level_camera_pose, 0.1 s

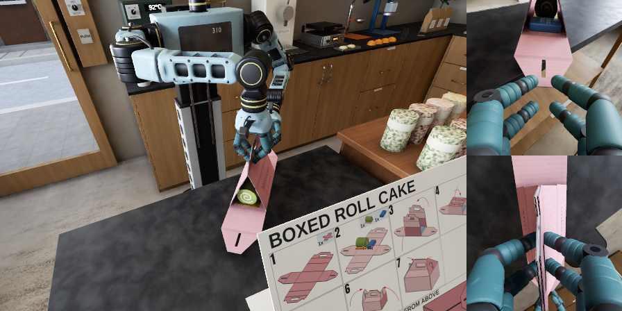R 37 371 512, 0 100 0, -95 0 31, 0, tips 19 -8 128, 19 5 127, -19 7 128, -19 -6 128. L 102 490 749, -23 45 -86, -97 -1 26, 14, tips 19 15 131, 19 -15 131, -19 -15 131, -19 14 131. Base. Camera 522, -2 59 81, 100 4 0
R509593378500600500405500531000t500500500i500500500m500500500r500500500 L526623437477545414403499526014t500500500i500500500m500500500r500500500 B500500500

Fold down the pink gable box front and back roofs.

Rt500512494i500481489m500478486r500522486 L523623430477545414403499526014t500499500m500499500r500501500
